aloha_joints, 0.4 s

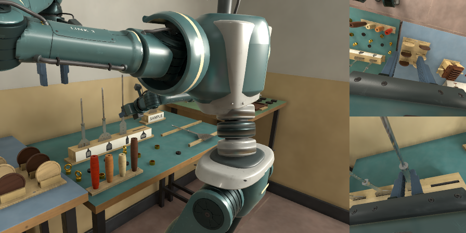R joints 45 30 -78 107 -9 -79 84, 535 -100 149, 87 -7 -49, -8 -100 0, 13. L joints 115 79 -90 125 109 -107 44, 322 329 380, 0 0 -100, 8 100 0, 42. Torso joints 425. Base. Camera -313 681 502, 56 -78 -30, -80 -59 4
[2.013, 1.387, -1.569, 2.185, 1.896, -1.874, 0.766, 0.38, 0.793, 0.526, -1.359, 1.865, -0.165, -1.371, 1.469, 0.12, 0.425, 0.000, 0.000, 0.000]

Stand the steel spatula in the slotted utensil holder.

[2.013, 1.387, -1.569, 2.186, 1.896, -1.874, 0.766, 0.38, 0.749, 0.509, -1.374, 1.794, -0.220, -1.316, 1.505, 0.00, 0.425, 0.000, 0.000, 0.000]
